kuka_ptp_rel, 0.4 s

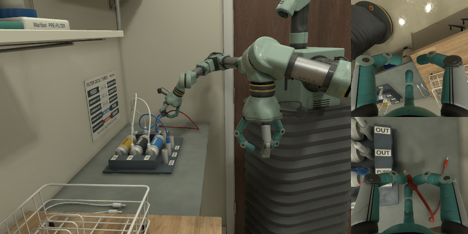R joints 97 82 -112 120 72 -87 -145, 458 -521 132, 44 -38 -81, -76 -64 -11, 13, tips 0 -14 131, 12 9 130, -14 5 131. L joints 93 70 -74 113 -132 135 66, 405 384 253, -1 -1 -100, 31 95 -1, 32, tips 0 24 133, 21 -13 132, -21 -13 133. Torso joints 447. Base. Camera 777 1004 552, -23 -93 -27, -96 26 -6

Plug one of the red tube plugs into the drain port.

R: PTP_REL {A1 1.47, A2 -7.05, A3 -2.45, A4 5.89, A5 5.12, A6 -11.74, A7 -0.47}
R: GRIP(0.0)
R: SET_index({index_x 1.3, index_y -1.8, index_z -0.2})
L: PTP_REL {A1 0.17, A2 0.03, A3 -0.19, A4 0.01, A5 0.11, A6 -0.10, A7 0.06}
